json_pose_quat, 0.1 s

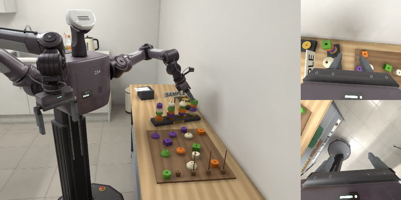R 332 -294 317, 0 0 -100, 0 -100 0, 110. L 415 504 207, 40 41 -82, 71 -70 0, 55. Base. Camera 993 -640 702, -57 73 -38, 78 62 3
{"right": {"position": [0.332, -0.294, 0.317], "rotation": [0.001, -1.000, 0.000, 0.001], "gripper": 0.110}, "left": {"position": [0.415, 0.504, 0.207], "rotation": [0.117, -0.880, -0.368, -0.278], "gripper": 0.055}, "base": [0.000, 0.000, 0.000]}

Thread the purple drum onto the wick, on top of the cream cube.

{"right": {"position": [0.331, -0.293, 0.318]}, "left": {"position": [0.419, 0.485, 0.205], "rotation": [0.116, -0.881, -0.364, -0.278]}}
